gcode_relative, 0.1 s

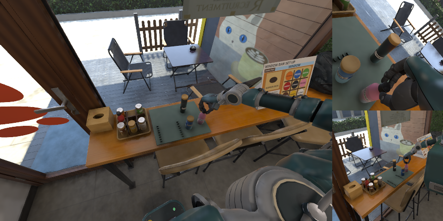R 441 -427 1065, 0 0 -100, 98 18 0, 14, tips 15 33 124, 24 63 125, 6 60 124, -10 40 65, -21 39 59. Base. Head -25 50. Camera 122 -39 1607, 58 -27 -77, -42 -91 0

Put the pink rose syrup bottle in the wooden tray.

G91 G1 X-0.1 Y0.0 Z2.0 A0.0 B0.0 C0.0 S0.0
M100 (thumb) -1.0 -6.8 3.3
M100 (index) 0.0 1.7 0.8
M100 (middle) -0.2 3.2 0.9
M100 (ring) 0.0 0.0 -1.2
M100 (little) 1.0 0.0 -1.5
